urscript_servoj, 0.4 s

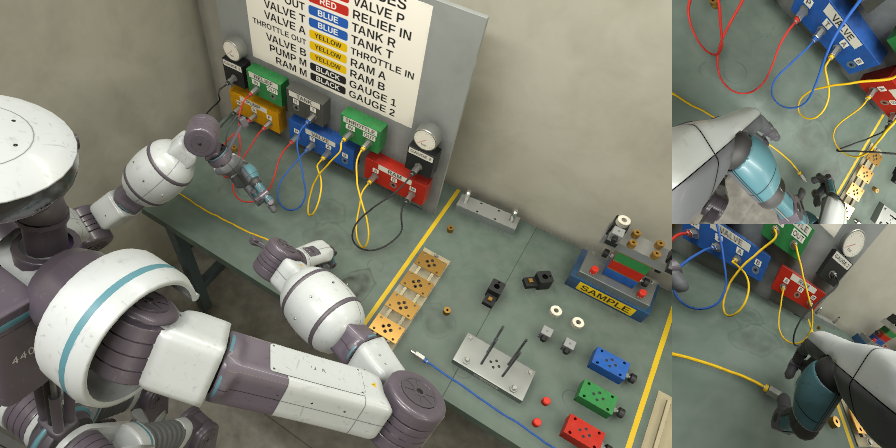R joints 64 59 -78 134 14 -87 94, 527 -211 839, 5 -1 -100, 95 -30 5, 15, tips 24 33 133, 26 83 135, 9 55 93. L joints 42 20 -25 120 54 -101 117, 573 -32 964, -15 -90 -40, -39 -32 86, 84, tips 22 12 152, 22 -130 153, 8 -54 93. Torso joints 500. Base. Camera -68 -651 2067, 50 32 -80, 56 -83 2
servoj([1.1109, 1.0346, -1.3605, 2.3306, 0.2387, -1.5133, 1.6353]) # right
rq_move(223) # right
set_thumb([0.024, 0.033, 0.133]) # right
set_index([0.026, 0.083, 0.135]) # right
set_middle([0.009, 0.055, 0.093]) # right
servoj([0.7399, 0.3478, -0.4359, 2.0968, 0.9402, -1.7551, 2.0445]) # left
rq_move(75) # left
set_thumb([0.022, 0.012, 0.152]) # left
set_index([0.022, -0.130, 0.153]) # left
set_middle([0.008, -0.054, 0.093]) # left
set_torso([0.500])
set_base([0.000, 0.000, 0.0000])

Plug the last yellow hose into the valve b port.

servoj([1.0955, 1.0294, -1.3961, 2.2848, 0.2019, -1.4545, 1.6528]) # right
rq_move(222) # right
servoj([0.7428, 0.3488, -0.4353, 2.0957, 0.9454, -1.7570, 2.0388]) # left
rq_move(131) # left
set_thumb([0.022, -0.008, 0.153]) # left
set_index([0.022, -0.114, 0.155]) # left
set_middle([0.009, -0.054, 0.094]) # left
set_base([0.000, 0.000, -0.0002])
